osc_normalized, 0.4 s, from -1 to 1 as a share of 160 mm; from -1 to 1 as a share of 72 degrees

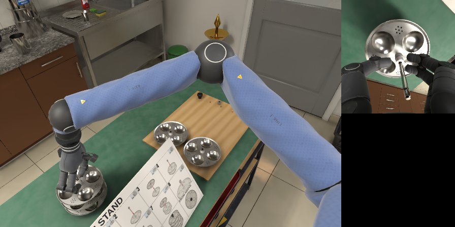R 786 268 125, 2 17 -99, -70 71 11, 32, tips 0 -26 159, 15 29 160, -15 29 160. Base. Camera 175 240 894, 62 -40 -68, -58 -81 -4

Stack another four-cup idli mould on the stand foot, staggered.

[-0.033, -0.034, 0.021, 0.000, 0.000, 0.000, 0.62, 0.000, 0.000, 0.000, 0.000, -0.007, -0.002, 0.000, -0.007, -0.001, 0.000, 0.000, 0.000]
